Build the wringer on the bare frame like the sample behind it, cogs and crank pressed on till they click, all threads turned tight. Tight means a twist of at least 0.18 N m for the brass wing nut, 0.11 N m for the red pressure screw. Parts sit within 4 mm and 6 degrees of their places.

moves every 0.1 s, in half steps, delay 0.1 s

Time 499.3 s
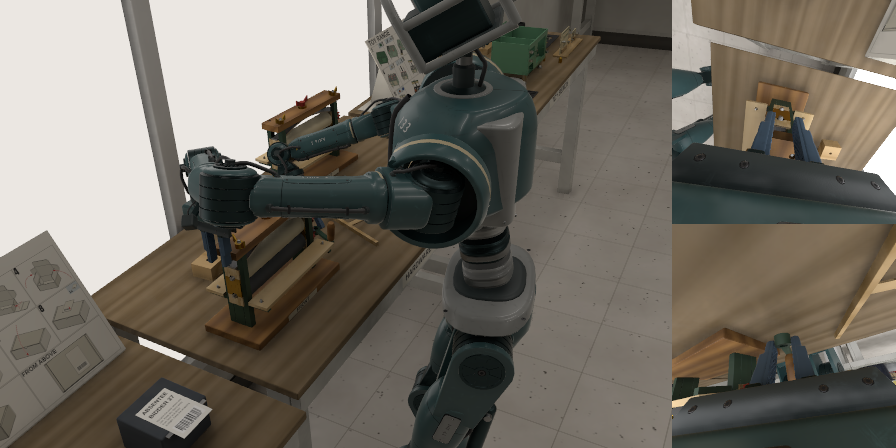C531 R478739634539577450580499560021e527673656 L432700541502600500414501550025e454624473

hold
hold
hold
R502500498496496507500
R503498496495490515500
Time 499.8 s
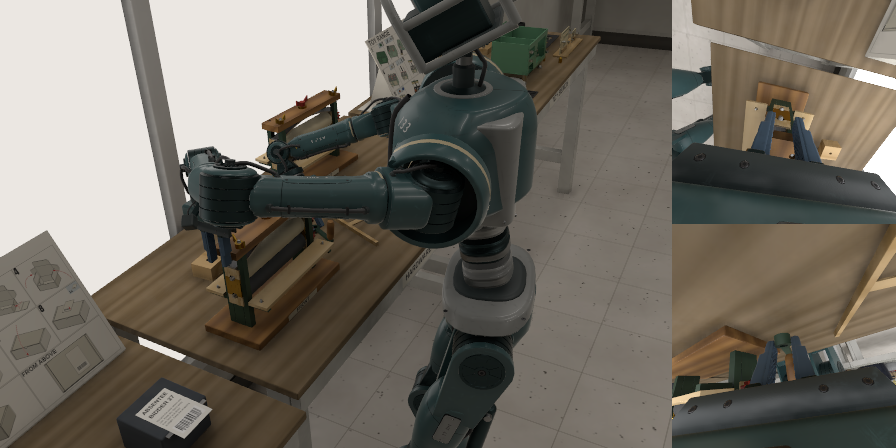C531 R478739634538578449579502561021e528673656 L432700541502600500414501550025e454624473

R501494494491482525500
R502492492485474534500
R504492491481466545500
R502490488479462553500
R503486486480458559500
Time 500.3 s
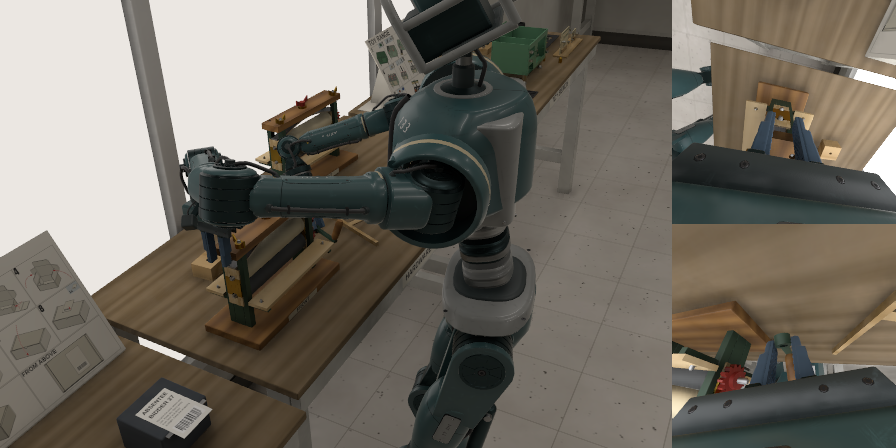C531 R478737632523581447553536577021e538672661 L432700541502600500414501550025e454624473

R503484484481454563500
R505486487485454564500
R505486487489454563500
R503486486495454564500
R503486486499454567500e550480514
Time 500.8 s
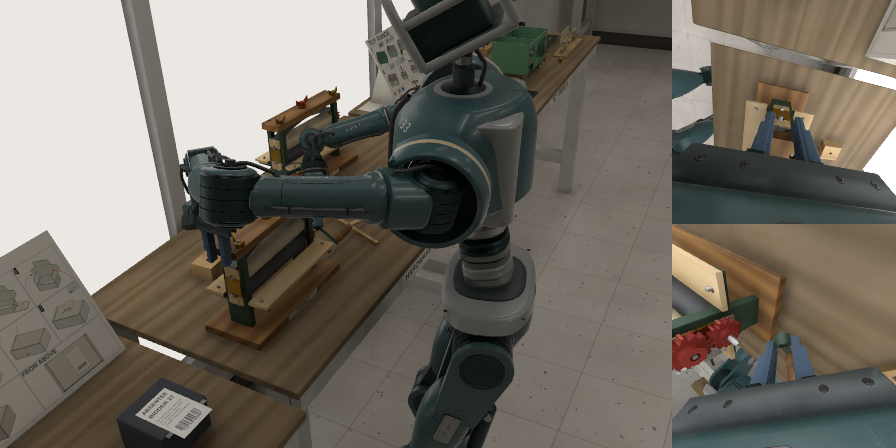C531 R479733628498581442486557581021e553670666 L432700541502600500414501550025e454624473

R504484489503456566500
R504484489507456565500
R502486488511458566500
R502486488512462560500
R504488491512466551500
